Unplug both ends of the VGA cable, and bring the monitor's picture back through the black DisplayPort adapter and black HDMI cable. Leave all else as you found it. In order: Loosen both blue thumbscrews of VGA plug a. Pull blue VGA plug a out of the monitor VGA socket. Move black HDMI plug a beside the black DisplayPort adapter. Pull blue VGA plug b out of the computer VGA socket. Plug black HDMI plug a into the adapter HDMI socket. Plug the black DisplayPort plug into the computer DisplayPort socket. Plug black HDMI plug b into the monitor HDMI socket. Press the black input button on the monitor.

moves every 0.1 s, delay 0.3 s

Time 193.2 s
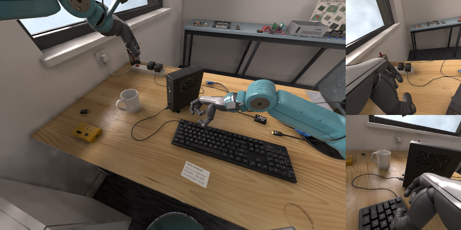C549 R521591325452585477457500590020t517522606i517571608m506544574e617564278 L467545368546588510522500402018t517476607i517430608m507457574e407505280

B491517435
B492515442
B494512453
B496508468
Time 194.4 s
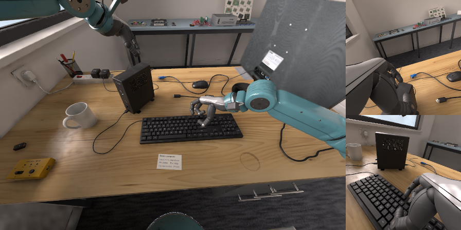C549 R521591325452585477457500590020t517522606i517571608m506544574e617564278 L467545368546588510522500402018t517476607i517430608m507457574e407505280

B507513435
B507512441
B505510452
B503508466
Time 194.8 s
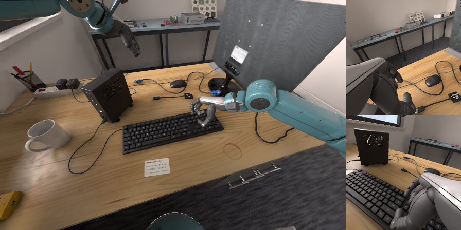C549 R521591325452585477457500590020t517522606i517571608m506544574e617564278 L467545368546588510522500402018t517476607i517430608m507457574e407505280

B502504481
hold
hold
hold
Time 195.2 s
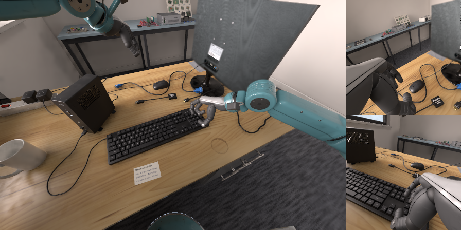C549 R521591325452585477457500590020t517522606i517571608m506544574e617564278 L467545368546588510522500402018t517476607i517430608m507457574e407505280

hold
hold
R499498510 L503510502
R498497521500501499500 L505521504
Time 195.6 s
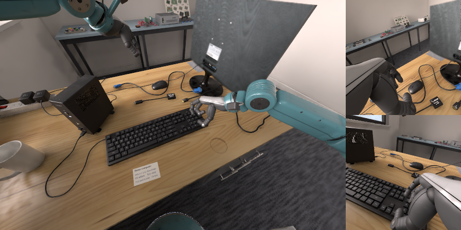C549 R521591325452585477457500590020t517522606i517571608m506544574e617564278 L467545368546588511522500402018t517476607i517430608m507457574e407505280

R497497534 L508535507
R497499543499501499500 L511545509
R497502550499501499500 L513551510e513518514
R497506552499500499500 L513553511e516521516
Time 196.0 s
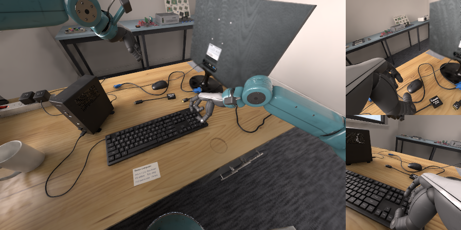C549 R520590334453585477458501591020t517522606i517571608m506544574e613565282 L469553370546588511522500402018t517476607i517430608m507457574e408508282

R495510552500499500500 L514554511e517525516
R493514551500498500500 L514553510e518527515
R494520546501499501500 L512551510e518527513
R496522539503499501500 L511545509500500500500e518526511
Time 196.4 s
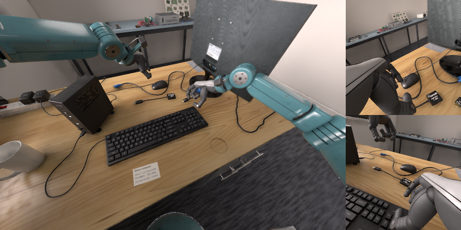C549 R518592355453585475457503590020t517522606i517571608m506544574e600566293 L475575374546588510522500402018t517476607i517430608m507457574e414518289

R498520528 L509535506
R499514519 L506523504
R500507510 L502512503
R501502503501501500500 L501504501
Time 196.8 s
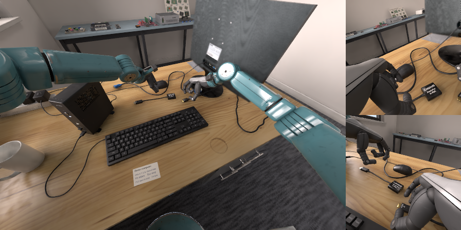C549 R516600371453585475455501589020t517522606i517571608m506544574e586567300 L479594378546588510522500402018t517476607i517430608m507457574e421529293

hold
R500501500
hold
hold
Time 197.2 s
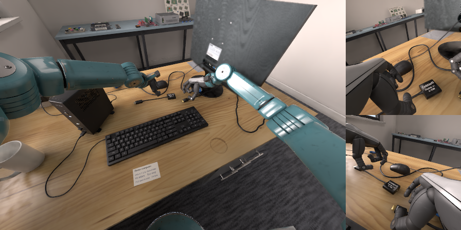C549 R516602374453585476455500590020t517522606i517571608m506544574e584567300 L480597378546588510522500402018t517476607i517430608m507457574e422531294

hold
hold
L499499500
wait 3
R501508500500501500500t500501500i500498500
